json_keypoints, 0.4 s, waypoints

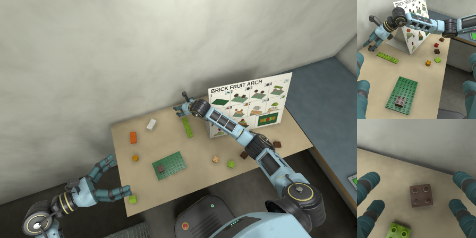R 687 -218 838, 63 5 -78, 7 -100 0, 79, tips 19 -48 131, 19 48 131, -19 48 131, -19 -48 131. L 449 194 1114, 3 -96 -27, -98 -9 20, 112, tips 19 66 131, 19 -66 131, -19 -66 131, -19 66 131. Base. Camera 256 61 1708, 39 -22 -89, -54 -84 -3
{"right": {"points": [611.5, -223.8, 931.4, 683.4, -168.3, 838.5, 690.6, -267.4, 838.0], "thumb": [18.6, -47.9, 131.1], "index": [18.6, 47.7, 131.1], "middle": [-18.6, 47.8, 130.8], "ring": [-18.6, -47.6, 130.8]}, "left": {"points": [444.9, 309.8, 1146.4, 384.4, 188.6, 1126.6, 513.0, 200.1, 1100.8], "thumb": [18.6, 66.1, 131.0], "index": [18.6, -66.2, 131.0], "middle": [-18.6, -66.2, 131.0], "ring": [-18.6, 66.2, 131.0]}, "base": [0.0, 0.0, 0.000]}

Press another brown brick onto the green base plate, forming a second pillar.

{"right": {"points": [627.5, -228.7, 921.7, 700.0, -187.4, 828.2, 705.4, -258.8, 828.3], "thumb": [18.6, -32.0, 131.3], "index": [18.6, 32.2, 131.2], "middle": [-18.6, 32.5, 131.0], "ring": [-18.6, -32.3, 131.0]}, "left": {"points": [444.9, 309.8, 1146.5, 384.4, 188.7, 1126.6, 513.1, 200.2, 1101.0]}}
